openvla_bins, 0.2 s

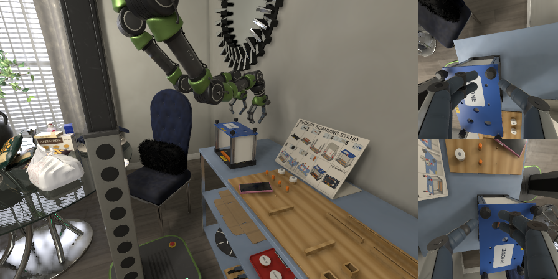R 266 -107 1163, -14 95 27, -89 0 -45, 36, tips 0 -27 145, 12 26 147, -12 26 146. L 186 -186 1386, -17 93 32, 98 13 17, 36, tips 0 27 145, 12 -26 146, -12 -26 146. Base. Camera 582, -2 -94 -34

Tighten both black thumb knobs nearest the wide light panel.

128 137 131 128 128 128 60 128 128 128 128 128 128 128 127 128 128 136 132 128 126 128 58 128 127 128 128 129 128 128 129 128 128 128 128
